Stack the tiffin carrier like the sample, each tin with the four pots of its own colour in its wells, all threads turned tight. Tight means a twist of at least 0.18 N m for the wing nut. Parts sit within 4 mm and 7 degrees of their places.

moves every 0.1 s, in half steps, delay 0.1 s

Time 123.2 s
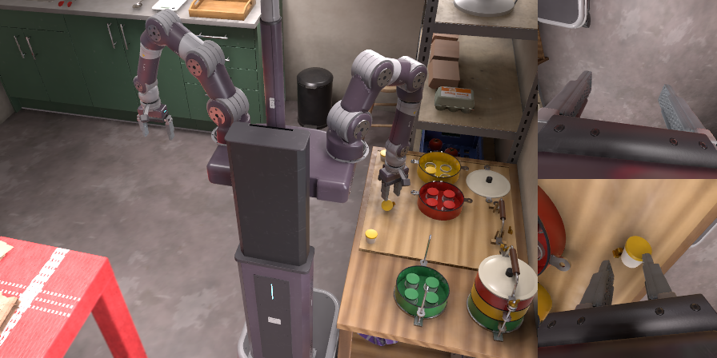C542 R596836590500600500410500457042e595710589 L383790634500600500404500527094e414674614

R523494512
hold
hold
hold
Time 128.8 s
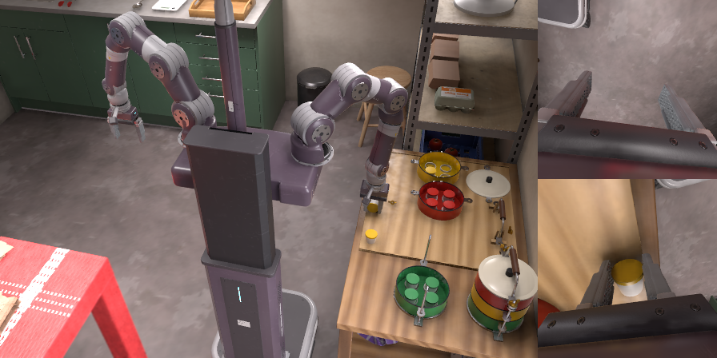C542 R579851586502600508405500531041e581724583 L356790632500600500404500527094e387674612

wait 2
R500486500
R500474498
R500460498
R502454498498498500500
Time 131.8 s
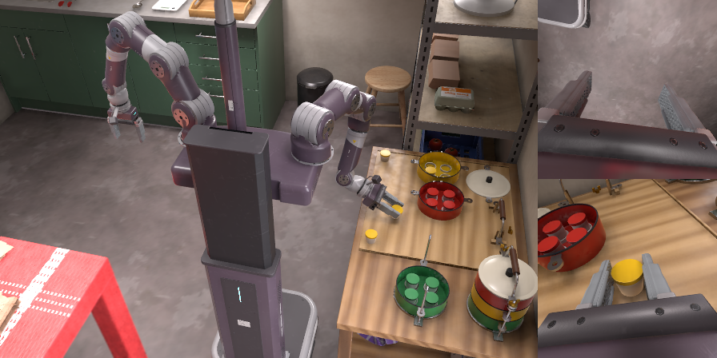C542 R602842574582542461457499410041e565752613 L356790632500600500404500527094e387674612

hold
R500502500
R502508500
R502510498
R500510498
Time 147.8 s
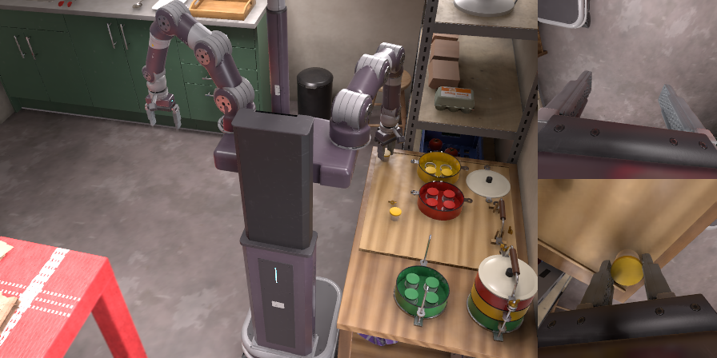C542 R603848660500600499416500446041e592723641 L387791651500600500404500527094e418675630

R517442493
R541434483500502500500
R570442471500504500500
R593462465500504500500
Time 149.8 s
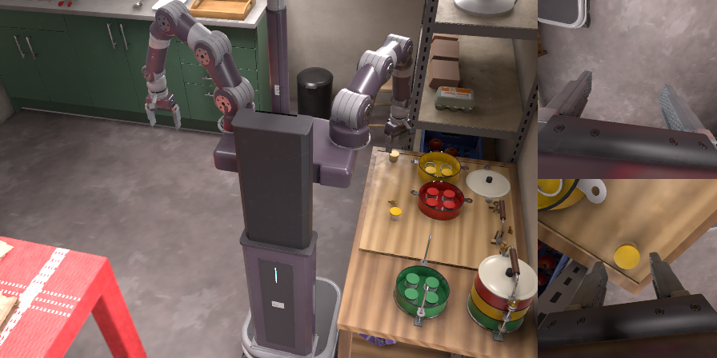C542 R611837658501600499416500446060e596715637 L387791651500600500404500527094e418675630

hold
R502520500
R502542500
R504550500
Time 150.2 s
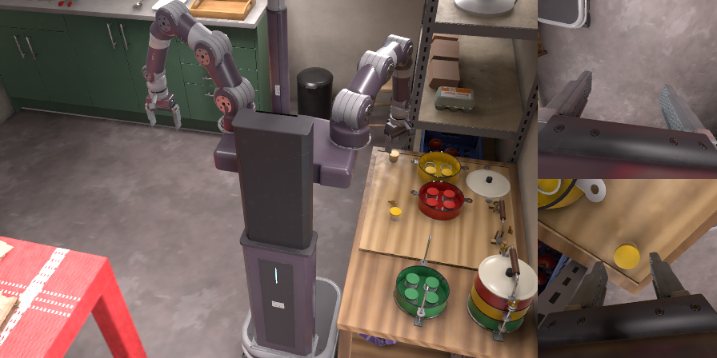C542 R612840658500600499416500446060e597720638 L387791651500600500404500527094e418675630

R504542500
R502522498
R500506496
hold
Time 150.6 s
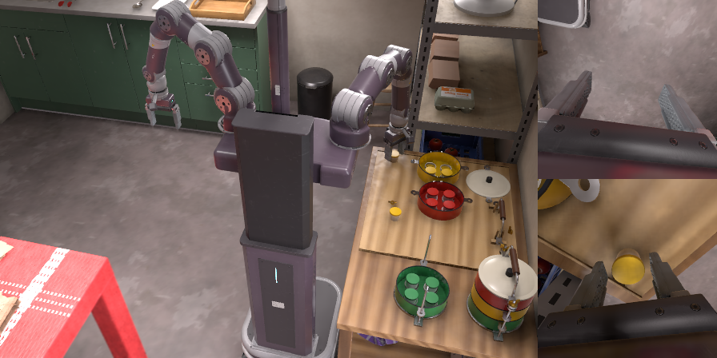C542 R612848659500600500416500446060e597725638 L387790651500600500404500527094e418675630

hold
R500498500500500500477
hold
hold
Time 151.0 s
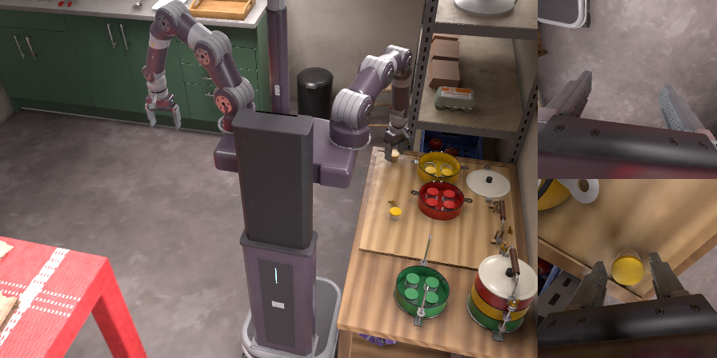C542 R612848658500600500416500446059e597725638 L387791651500600500404500527094e418675630

hold
R500494496
R500470496
R506444496
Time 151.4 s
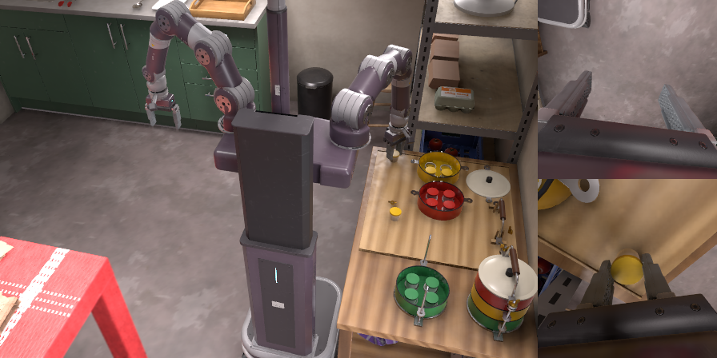C542 R612847658500600499416500446041e597725638 L387791651500600500404500527094e418675630

R533432486500502500500
R564436473500504500500
R591450463500504500500
R604466455500506500500
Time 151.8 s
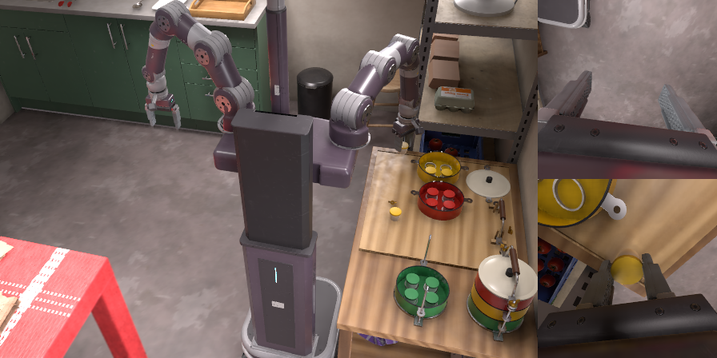C542 R621833655501600500415501448041e601714634 L387791651500600500404500527094e418675630

R606474456500506500500
R599480459498504500500
R573498467498504498500
R546514479
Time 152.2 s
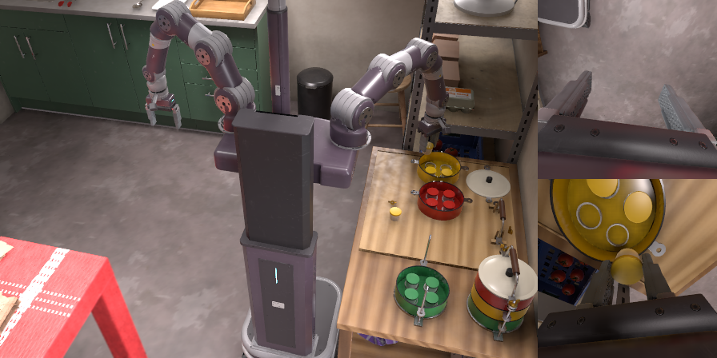C542 R642829646500600500413500451041e612712623 L388790651500600500404500527094e418675630

R519514491
hold
R500498498
hold
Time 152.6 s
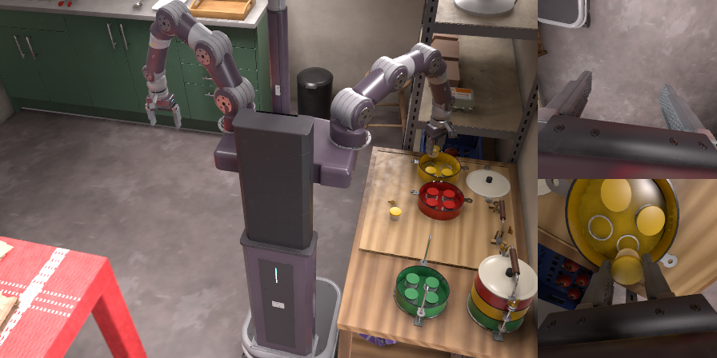C542 R646831644501600500413500451041e615716621 L387790651500600500404500527094e418675630

hold
hold
R500524500
R498548500
R498554500
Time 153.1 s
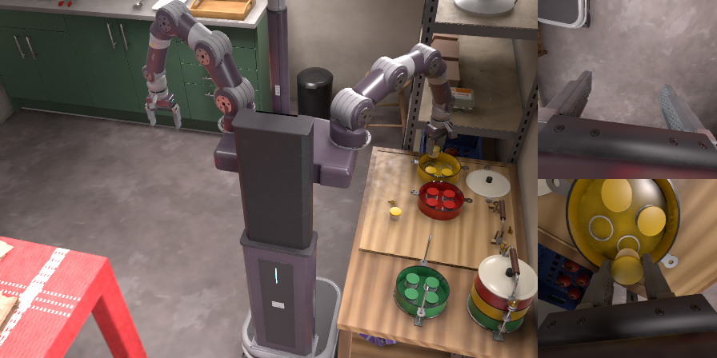C542 R646835644500600499413500451041e615721622 L387790651500600500404500527094e418675630

R500550498
R498544498
R498534498
R498518498
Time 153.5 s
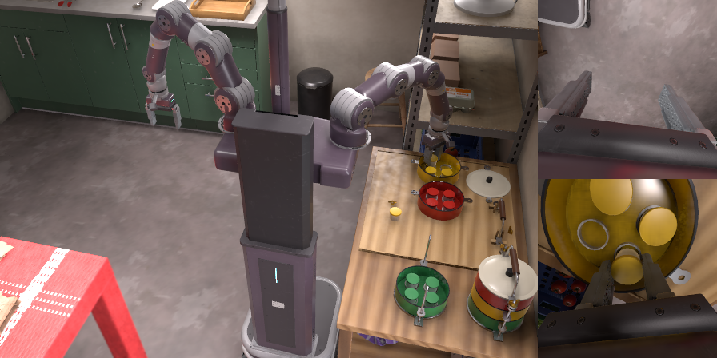C542 R646845644500600499413500451041e615730622 L388790651500600500404500527094e418675630

hold
hold
hold
hold
R500498498500500500510
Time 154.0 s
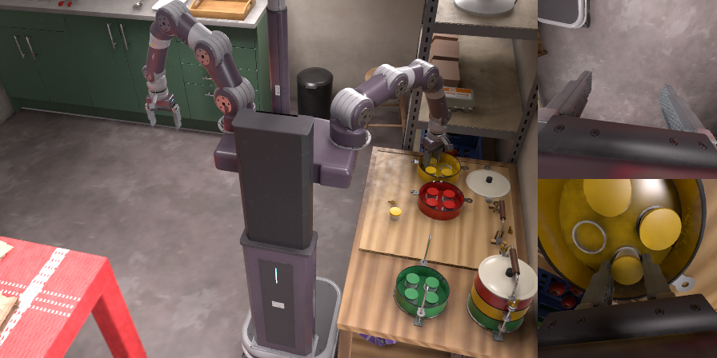C542 R646847644501600500413500451041e615731622 L387790651500600500404500527094e418675630

R500498498500500500508
hold
hold
R500482498
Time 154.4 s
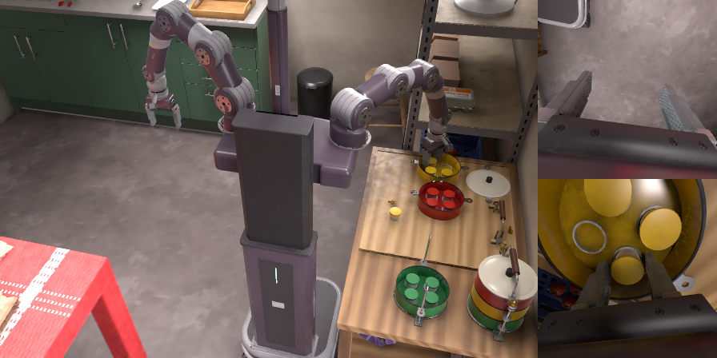C542 R646847644501600500413500451049e615731622 L387790651500600500404500527094e418675630

R500452498
R491430483500510500500
R473422458500526502500
R453440430500542502511
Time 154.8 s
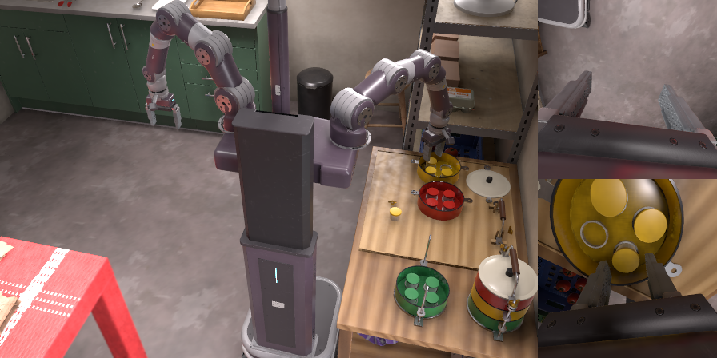C542 R644834640501600500409501459049e615716620 L387790651499600500404499527094e418675630

R438476409500556502500
R431504397500564502500
R428512392500566502500
R428512392500566502500
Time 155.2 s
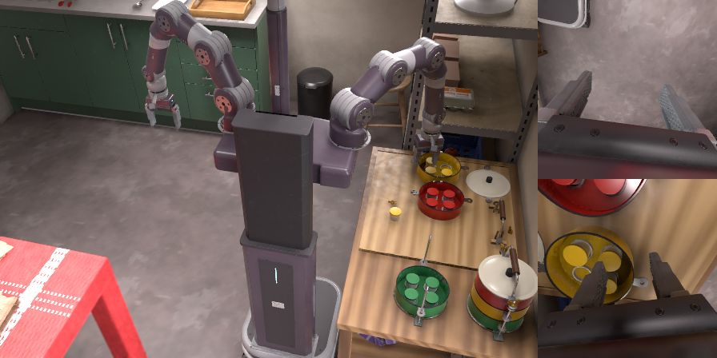C542 R631832623500600500400500497060e615708614 L387790651500600500404500527094e418675630

R428512392500566502500
R430512395500566502500
R430512395500566502500e527514438 Le502500500
R430512395498564500500
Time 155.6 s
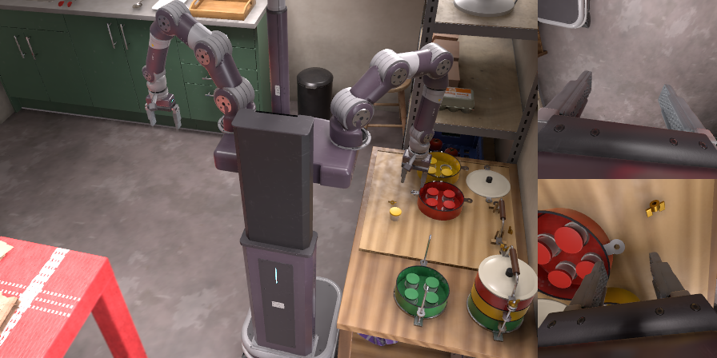C542 R613835597500600501414499551060e619708599 L387791651500600500404500527094e418675630

R432512395498564500500
R441510407498556502500
R453508428500542502500
R469506456498528500500
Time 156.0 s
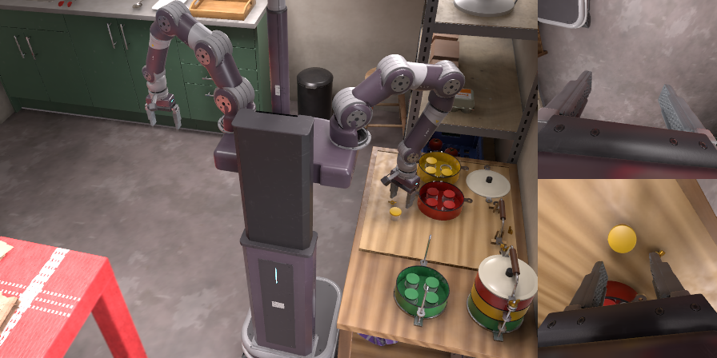C542 R601837580499600501439499579060e622712584 L387790651500600500404500527094e418675630

R485502481
hold
R502500500
R502500500500500500500
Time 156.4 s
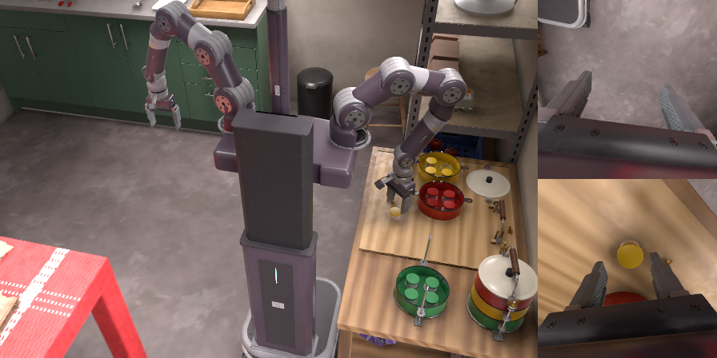C542 R598837576500600500446500584060e622714577 L387790651500600500404500527094e418675630

hold
hold
R500522502
R498544506
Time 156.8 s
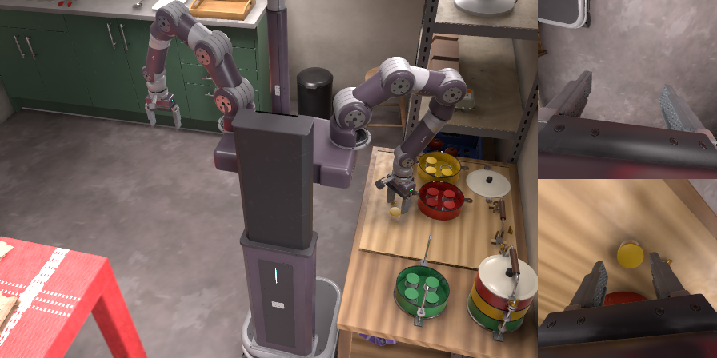C542 R598839576500600500446500584060e623716577 L387790651500600500404500527094e418675630

R498550506
R500542502
R500522500
R500506500
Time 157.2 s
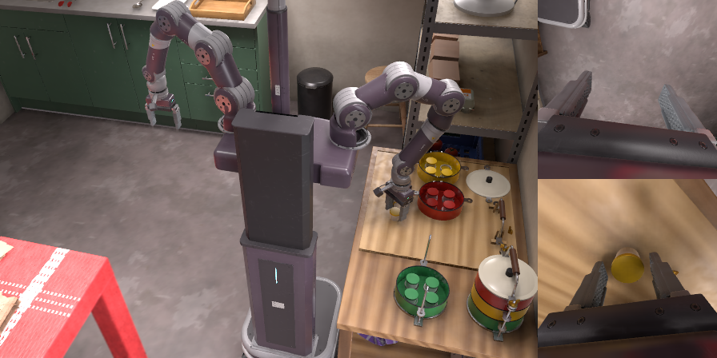C542 R598848577500600500446500584060e623725578 L387790651500600500404500527094e418675630

hold
hold
hold
hold
R500500498500500500477
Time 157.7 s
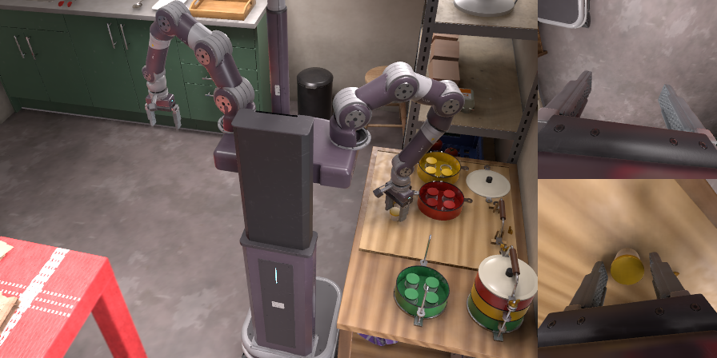C542 R598848577500600500446500584060e623725579 L387790651500600500404500527094e418675630

hold
hold
hold
R500484500
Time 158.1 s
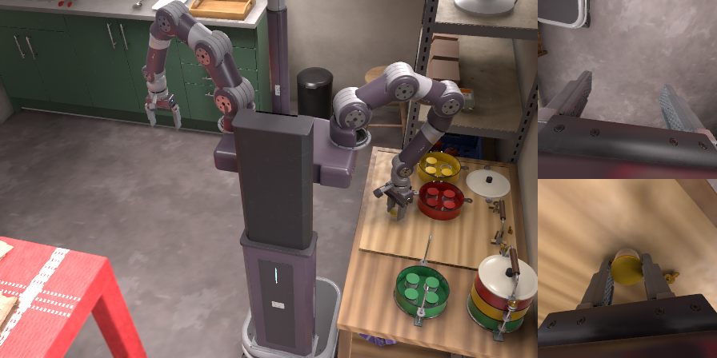C542 R598848577500600500446500584041e623726578 L387790651500600500404500527094e418675630

R500456500
R507432509
R522418526
R545432547
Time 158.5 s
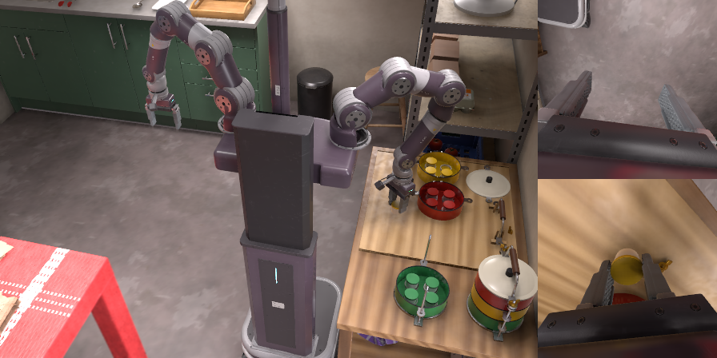C542 R600835579500600500446500584041e621711582 L387790651500600500404499527094e418675630

R567464571500502502500
R580490584
R586500589502502500500
R586500587
